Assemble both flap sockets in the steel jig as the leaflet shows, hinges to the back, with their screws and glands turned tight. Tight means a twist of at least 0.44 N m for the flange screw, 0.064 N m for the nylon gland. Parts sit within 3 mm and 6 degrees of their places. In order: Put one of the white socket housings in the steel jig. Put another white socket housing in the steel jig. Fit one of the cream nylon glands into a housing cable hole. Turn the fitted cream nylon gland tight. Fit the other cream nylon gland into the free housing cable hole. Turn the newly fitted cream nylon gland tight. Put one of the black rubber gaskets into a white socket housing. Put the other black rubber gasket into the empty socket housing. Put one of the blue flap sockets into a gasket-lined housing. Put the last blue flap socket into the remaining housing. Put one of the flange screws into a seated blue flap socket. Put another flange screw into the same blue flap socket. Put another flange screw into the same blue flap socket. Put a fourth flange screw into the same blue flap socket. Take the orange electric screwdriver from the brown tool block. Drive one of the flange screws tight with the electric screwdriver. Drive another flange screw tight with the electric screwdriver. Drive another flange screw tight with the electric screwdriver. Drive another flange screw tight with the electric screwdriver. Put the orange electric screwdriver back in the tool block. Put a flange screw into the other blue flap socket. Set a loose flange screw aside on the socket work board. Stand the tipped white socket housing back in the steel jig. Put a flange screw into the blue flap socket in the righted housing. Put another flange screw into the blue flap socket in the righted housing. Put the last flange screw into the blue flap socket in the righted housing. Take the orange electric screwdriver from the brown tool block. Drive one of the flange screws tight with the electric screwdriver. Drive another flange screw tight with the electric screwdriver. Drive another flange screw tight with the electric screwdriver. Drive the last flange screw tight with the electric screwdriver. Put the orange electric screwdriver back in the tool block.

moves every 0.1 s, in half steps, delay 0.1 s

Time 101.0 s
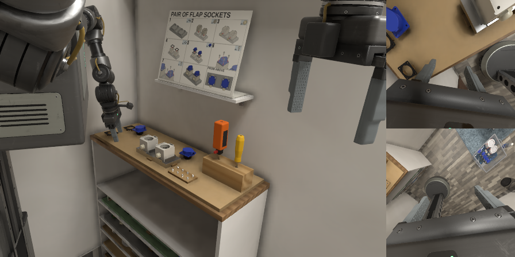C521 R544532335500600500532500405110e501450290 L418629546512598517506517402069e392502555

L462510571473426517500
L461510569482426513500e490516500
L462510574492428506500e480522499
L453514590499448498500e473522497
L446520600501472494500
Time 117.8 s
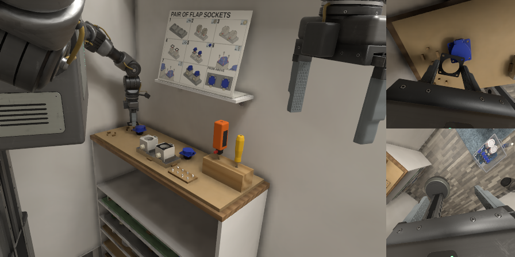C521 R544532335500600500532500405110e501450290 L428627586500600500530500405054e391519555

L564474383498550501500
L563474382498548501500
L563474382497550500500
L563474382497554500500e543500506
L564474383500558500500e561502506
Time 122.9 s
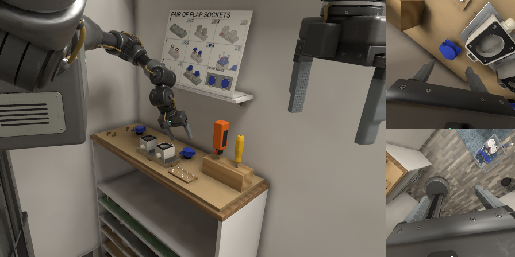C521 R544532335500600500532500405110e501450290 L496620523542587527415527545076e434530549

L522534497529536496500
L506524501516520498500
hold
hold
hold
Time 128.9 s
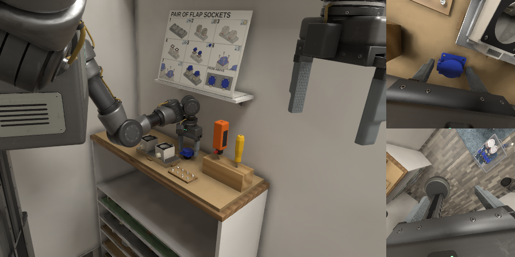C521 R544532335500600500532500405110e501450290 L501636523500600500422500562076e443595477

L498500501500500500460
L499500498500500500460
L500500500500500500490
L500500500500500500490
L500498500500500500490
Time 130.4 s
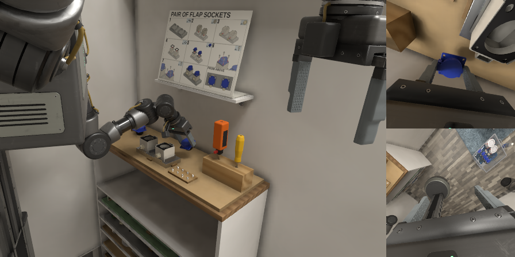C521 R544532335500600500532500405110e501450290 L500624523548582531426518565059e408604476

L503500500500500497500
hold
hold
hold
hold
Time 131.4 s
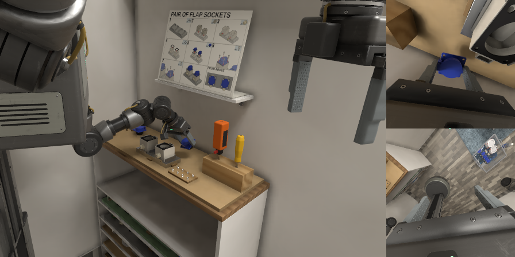C521 R544532335500600500532500405110e501450290 L500624524549581532427519565059e408604477

hold
hold
Le497498507
Le494496526
Le489492547
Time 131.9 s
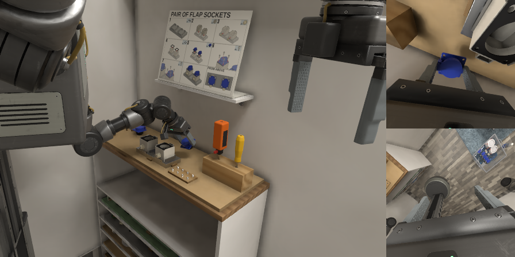C521 R544532335500600500532500405110e501450290 L500624524549581532427519565059e407604477

Le492488557
Le494484561
Le494480568
Le492474575
Le493468581
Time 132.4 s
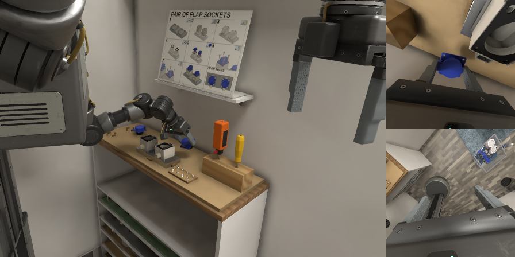C521 R544532335500600500532500405110e501450290 L500624524549581532427519565059e405600492

Le494460588
Le496454591
Le499446592
Le500440590
Le506434589
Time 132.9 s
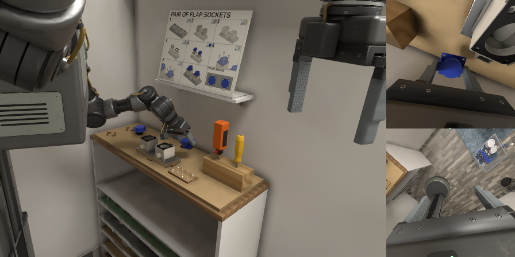C521 R544532335500600500532500405110e501450290 L500624524549581532426519565059e403590513

Le511430585
Le517428579
Le521428568
Le525428563
Le528430556
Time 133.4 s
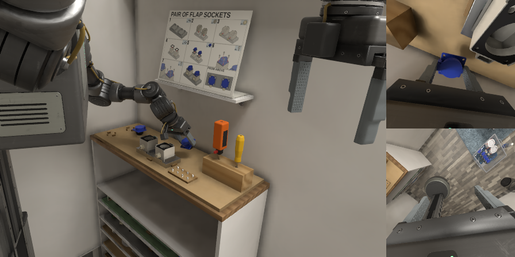C521 R544532335500600500532500405110e501450290 L500624524549581532426519565059e407573532

Le530432550
Le532436541
Le533438536
Le534440530
Le536440526
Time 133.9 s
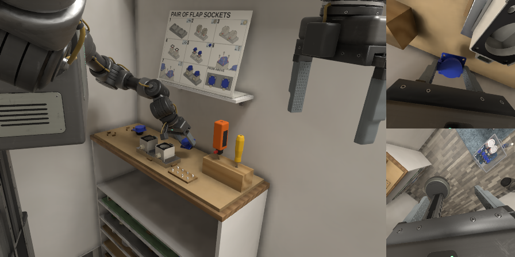C521 R544532335500600500532500405110e501450290 L500624524550581532427519565059e414557543

Le532450521
hold
hold
hold
hold
Le510488503
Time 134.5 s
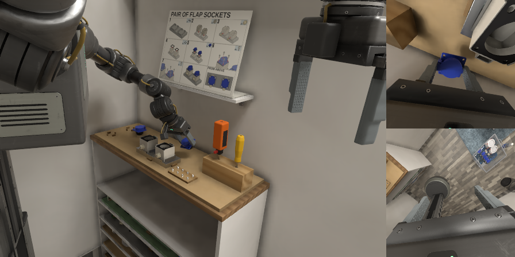C521 R544532335500600500532500405110e501450290 L500624524549581532427519565059e420548547

Le517476507
Le527462510
Le529462509
Le531458510
Le533460506
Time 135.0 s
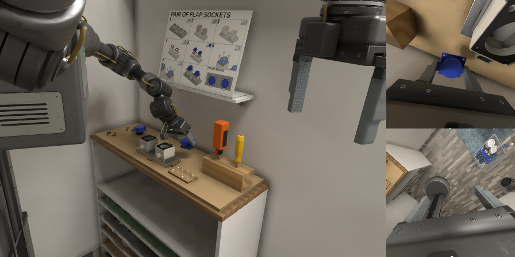C521 R544532335500600500532500405110e501450290 L500624524550581532427519565059e424542548

Le535458505
Le537460501
Le537458501
Le540458498
Le535464497
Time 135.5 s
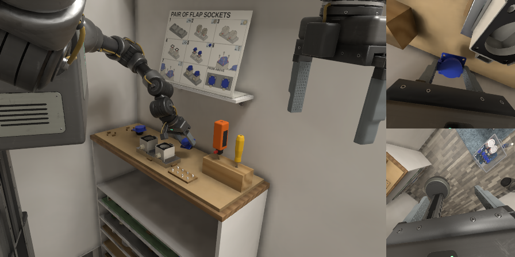C521 R544532335500600500532500405110e501450290 L500624524550581532427519565059e435531549

hold
hold
hold
L496482498488488501500
L490466497477472502500
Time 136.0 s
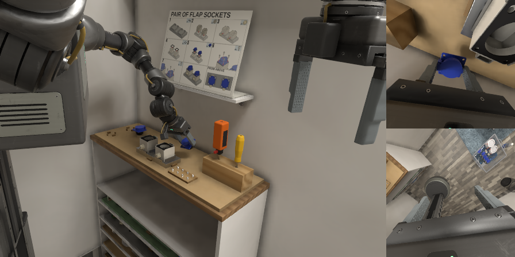C521 R544532335500600500532500405110e501450290 L500624524549581532426519565059e437528548

L481460491465456503500e503468505
L471468486460444506500e508470504
L460474482457438508500e507468503
L452478480458434510500
L444482476459432512500
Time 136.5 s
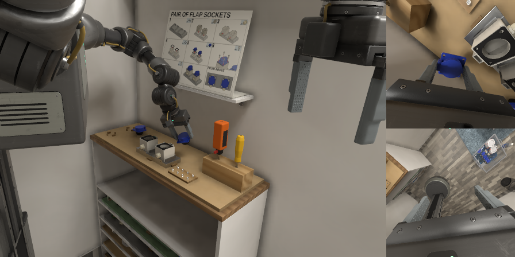C521 R544532335500600500532500405110e501450290 L494616521535591523407530523059e437521550

L440480474463432514500
L441480476467430516500
L447482477468430518500
L455492478472428520500
L463506482475430520500e504492499
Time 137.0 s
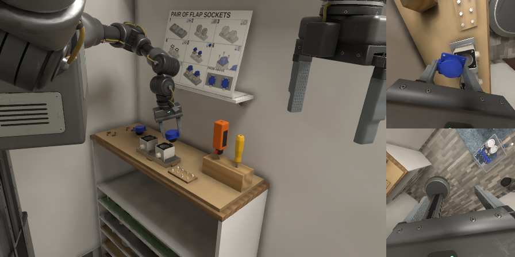C521 R544532335500600500532500405110e501450290 L482612516517598511408519467059e435518551

L475520489481442518500e509504496
L485530493486458515500
L492524496493476510500
hold
L500500500500498500500
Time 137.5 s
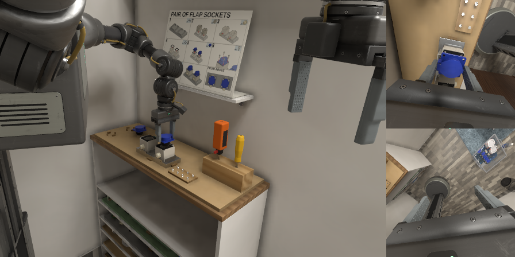C521 R544532335500600500532500405110e501450290 L476617513500600500429500429059e437519550

hold
hold
hold
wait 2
L500500497
hold
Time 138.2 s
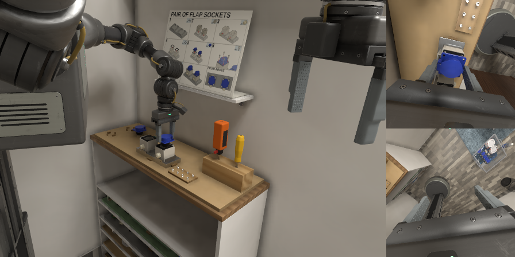C521 R544532335500600500532500405110e501450290 L476616513500600500429500429059e437519550

hold
L500498500
hold
L500500503
L498504504
L497508502
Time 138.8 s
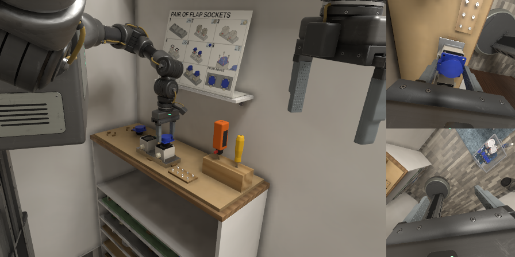C521 R544532335500600500532500405110e501450290 L476617513500600500429500429059e437519550

L498510501
L498512501
L500514500
L500514500
L500512500
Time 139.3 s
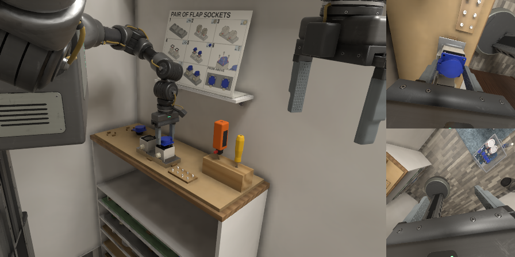C521 R544532335500600500532500405110e501450290 L476619513500600500429500429059e437521550

L500512500
L500512500
L499512498
L499510498
L500510500
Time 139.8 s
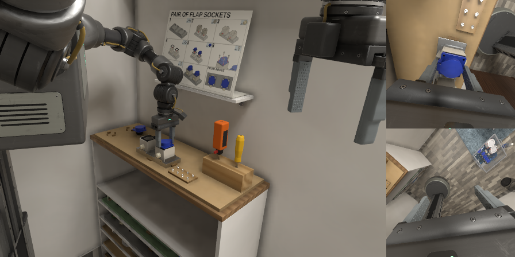C521 R544532335500600500532500405110e501450290 L476622513500600500429500429059e437523549

hold
L500504500
hold
hold
L500500500
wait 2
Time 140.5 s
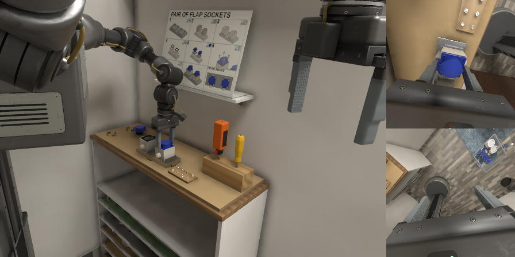C521 R544532335500600500532500405110e501450290 L476623513500600500429500429059e437523549

hold
L500500500500500500510
L500500500500500500509
hold
hold
hold
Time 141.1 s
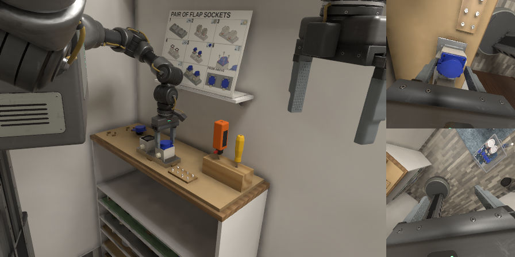C521 R544532335500600500532500405110e501450290 L476623513500600500429500429068e437523549

L500494500
L500486500
L500478500
L495474503502496499500
L473474521507480493500
L451480545512460486500
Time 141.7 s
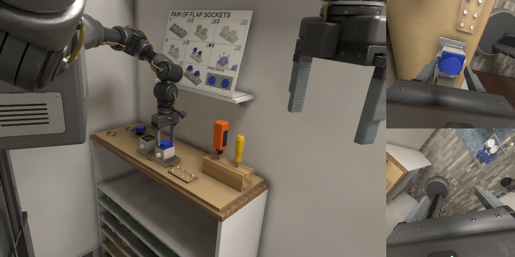C521 R544532335500600500532500405110e501450290 L476620514500600500430500429068e436521550

L423492572513444484500
L409502589510434486504
L409510604503434490500
L418512612498438494500
L428514617495444496500
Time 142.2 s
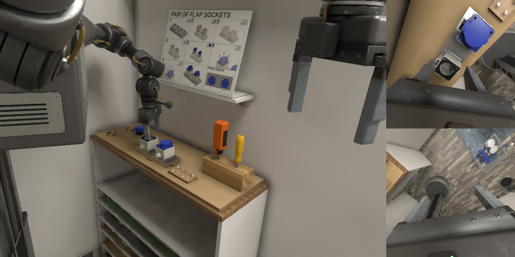C521 R544532335500600500532500405110e501450290 L457618534508599510473512405072e405519556

L433514621492446499500
L442514622490448500500
L444512625491446501500
L448512627491440501500
L455512627491436501500
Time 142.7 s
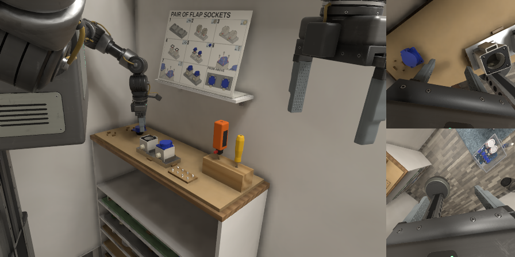C521 R544532335500600500532500405110e501450290 L444621560505600507513506401072e390517555

L464518619491430501500e528504505
L472526603492428503500
L484530570495438503500
L493532535497454502500
L497522510500474503500
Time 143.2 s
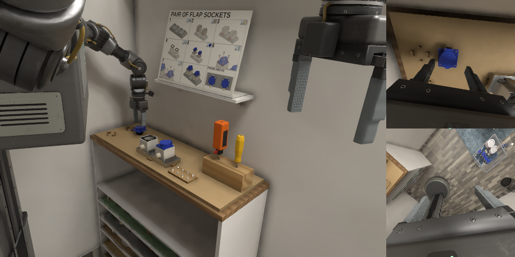C521 R544532335500600500532500405110e501450290 L436627586501600501564500423072e397519555

hold
L500500497500498500500
hold
L500500500500500500500
L500508500
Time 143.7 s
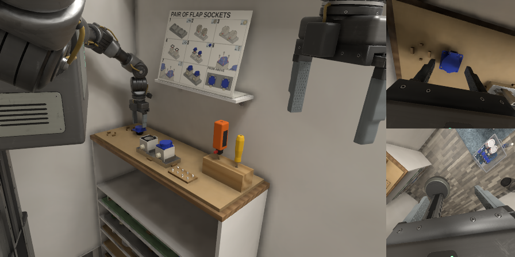C521 R544532335500600500532500405110e501450290 L435629588500600500573500431072e399521555

L499522498500502500500
L499530496
L499526498500502500500
L499518498
L500512500
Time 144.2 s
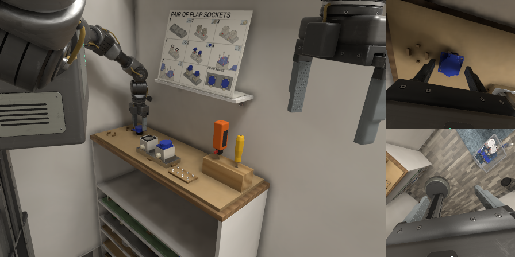C521 R544532335500600500532500405110e501450290 L435634587500600500572500430072e401523555

hold
hold
L499500498500500500460
L499500498500500500460
L500500500500500500460
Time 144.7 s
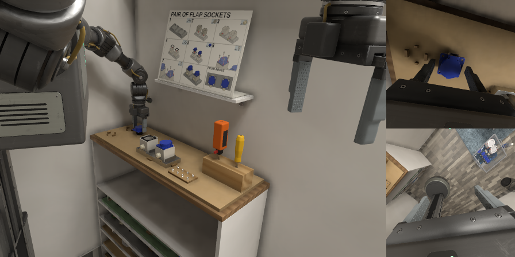C521 R544532335500600500532500405110e501450290 L435636587500600500572500430072e402524555

L500500500500500500460
L500500500500500500490
L500500500500500500490
L500496500500500500490
L500488500
L500474486507500495500
L497456461517500486500
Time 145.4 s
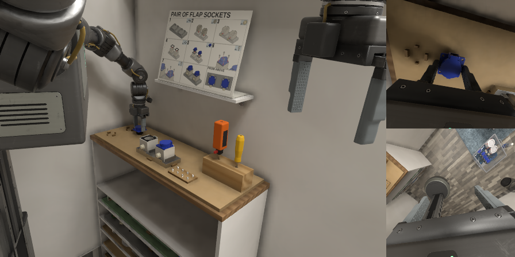C521 R544532335500600500532500405110e501450290 L435634587500600500572500430055e400523555

L499446430523500477500
L503450400523500477500
L518458384516500484500
L542464382510500493500
L562464387504500502500
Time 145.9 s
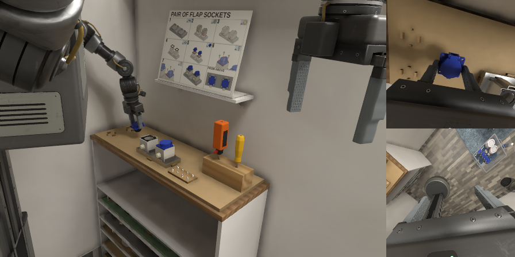C521 R543532335500600500532500405110e501450290 L436624570514598515572501430055e380515553

L573464392497500510500
L572462395489500513500e595514516
L569460393483500514500e608508514
L556470399482500516500e607504510
L538496419477500516500
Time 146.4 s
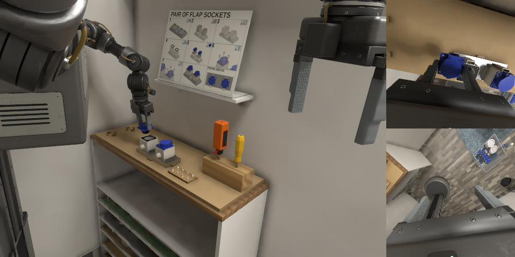C521 R544532335500600500532500405110e501450290 L451615544509599512572502431055e395517556

L521516451480500514500
L509516479486500508500
hold
hold
hold
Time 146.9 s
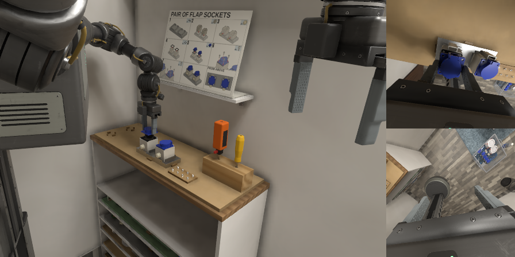C521 R544532336500600500532500405110e502450290 L456616532500600500572500430055e408519556

hold
hold
L502500499
hold
hold
